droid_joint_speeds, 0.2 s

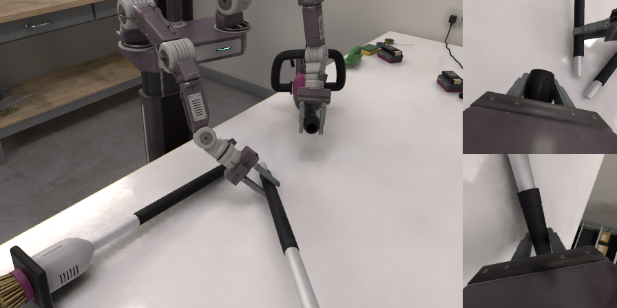R joints -2 96 56 109 38 -73, 630 -19 873, 53 59 -61, 16 63 76, 38. L joints 22 62 104 99 30 25, 514 229 950, 44 -35 -83, -62 -78 0, 56. Torso joints 833. Camera 1490 -708 1704, -71 45 -54, 53 85 1

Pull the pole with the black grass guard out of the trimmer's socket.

[0.01, 0.03, 0.00, 0.05, 0.04, -0.06, 0.49, 0.00, 0.00, 0.00, 0.00, 0.00, 0.00, 0.59, 0.000]
